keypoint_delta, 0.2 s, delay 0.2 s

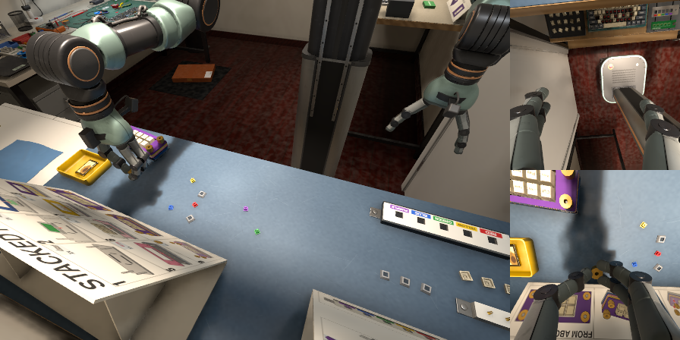R -278 394 362, 0 100 -1, 95 0 -33, 5, tips 0 -12 145, 12 10 147, -12 10 146. L 389 409 465, 0 100 1, -87 -1 49, 126, tips 0 75 145, 12 -74 147, -12 -74 147. Base. Camera 471, -2 75 67, 100 3 0

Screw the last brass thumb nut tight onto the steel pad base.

R461500587505499488496499513t500514494i500488495m500488495 L500500500499500501499499501 B500500500
